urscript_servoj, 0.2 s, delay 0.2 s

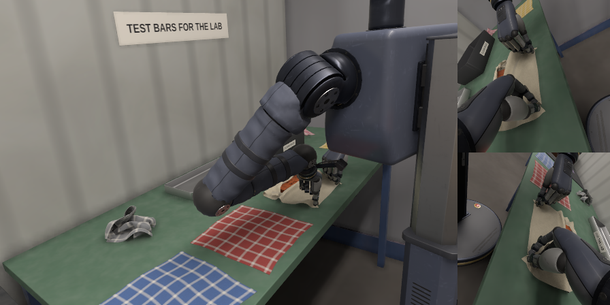R joints 10 61 -39 114 87 -60 -65, 338 -222 15, 0 0 -100, -5 100 0, 0, tips 18 50 123, 20 62 125, 3 44 124, -13 49 122, -27 51 109. L joints 33 31 -88 127 12 -65 39, 278 -28 15, 0 -1 -100, -54 84 -1, 0, tips 16 -47 124, 15 -61 126, 6 -44 71, -10 -40 62, -21 -40 56. Torso joints 760. Base. Camera -385 728 530, 79 -52 -31, -57 -81 -9
servoj([0.1805, 1.0673, -0.6775, 1.9842, 1.5153, -1.0523, -1.1430]) # right
rq_move(255) # right
set_thumb([0.018, 0.050, 0.123]) # right
set_index([0.020, 0.062, 0.125]) # right
set_middle([0.003, 0.044, 0.124]) # right
set_ring([-0.013, 0.049, 0.122]) # right
set_little([-0.027, 0.051, 0.109]) # right
servoj([0.5815, 0.5473, -1.5354, 2.2127, 0.2133, -1.1324, 0.6729]) # left
rq_move(255) # left
set_thumb([0.016, -0.047, 0.124]) # left
set_index([0.015, -0.061, 0.126]) # left
set_middle([0.006, -0.044, 0.071]) # left
set_ring([-0.010, -0.040, 0.062]) # left
set_little([-0.021, -0.040, 0.056]) # left
set_torso([0.760])
set_base([0.000, 0.000, 0.0000])

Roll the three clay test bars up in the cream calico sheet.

servoj([0.1874, 1.0512, -0.6875, 1.9831, 1.4944, -1.0570, -1.1244]) # right
rq_move(254) # right
set_thumb([0.020, 0.083, 0.105]) # right
set_index([0.020, 0.043, 0.118]) # right
set_middle([0.005, 0.037, 0.120]) # right
set_ring([-0.013, 0.048, 0.122]) # right
servoj([0.5873, 0.5285, -1.5336, 2.1891, 0.2272, -1.1390, 0.6680]) # left
rq_move(254) # left
set_thumb([0.019, -0.082, 0.105]) # left
set_index([0.023, -0.024, 0.106]) # left
set_middle([0.006, -0.044, 0.066]) # left
set_ring([-0.010, -0.040, 0.058]) # left
set_little([-0.021, -0.040, 0.053]) # left
set_base([0.000, 0.000, -0.0005])
